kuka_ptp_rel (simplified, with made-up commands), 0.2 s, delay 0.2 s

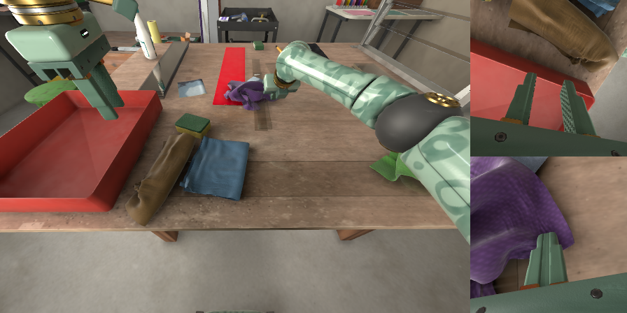R joints 109 13 -85 45 84 -71 53, 847 -149 17, 59 1 -81, 6 -100 3, 0. L joints 136 47 -85 106 164 -137 34, 518 223 182, 1 1 -100, -99 -17 -1, 29. Torso joints 104. Base. Head 0 50. Camera 263 0 346, 64 0 -77, 0 -100 0

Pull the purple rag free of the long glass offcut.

R: PTP_REL {A1 -0.09, A2 2.08, A3 -0.12, A4 3.28, A5 -0.22, A6 -0.61, A7 1.46}
